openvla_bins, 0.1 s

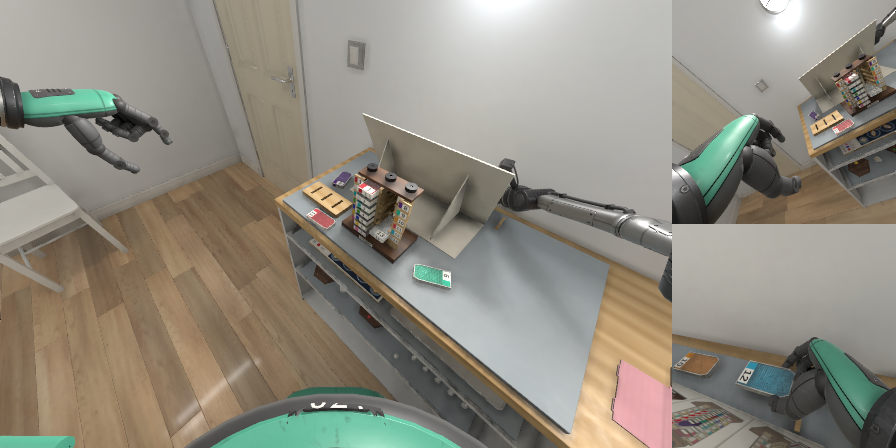R 458 -93 756, -45 17 88, 72 -52 46, 27, tips 15 17 124, 15 74 125, 7 44 67, -10 41 60, -21 40 54. L -338 -130 404, 22 44 87, -61 76 -23, 39, tips 15 -10 124, 15 -84 125, 6 -44 74, -10 -40 66, -21 -39 59. Base. Head 0 45. Camera 544, 0 -68 -74

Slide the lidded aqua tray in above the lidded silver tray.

128 127 127 128 128 128 32 128 128 128 128 128 128 128 128 127 128 129 127 128 129 126 128 128 128 128 128 128 103 128 128 128 128 128 128 128 128 128 128 128 128 128 128 128 128 128 128 128 128
